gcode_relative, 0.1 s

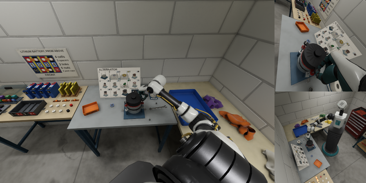R 466 -419 182, 0 0 -100, 98 22 -1, 1, tips 15 34 124, 16 57 125, 7 44 65, -10 41 57, -21 40 52. Base. Head -37 41. Camera 59 -58 733, 60 -45 -66, -60 -80 0

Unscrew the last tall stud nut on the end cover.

G91 G1 X-0.1 Y0.5 Z-0.6 A-0.4 B0.1 C9.1 S0.0
M100 (middle) 0.1 1.1 -1.4
M100 (ring) -0.9 0.6 -0.3
M100 (little) -0.4 0.9 -0.7
